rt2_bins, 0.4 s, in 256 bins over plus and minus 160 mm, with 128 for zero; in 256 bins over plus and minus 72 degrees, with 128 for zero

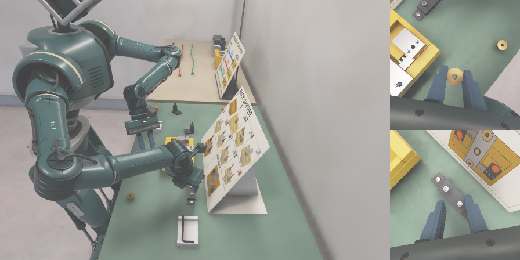R 454 -254 51, 21 37 -90, 86 -51 -1, 30. L 303 -135 101, 25 -41 -88, -87 -48 -2, 23. Base. Camera 435 -957 705, 3 85 -53, 100 -1 5

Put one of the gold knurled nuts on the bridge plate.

0 128 128 128 128 128 128 186 166 173 139 128 128 140 255 128 128 128
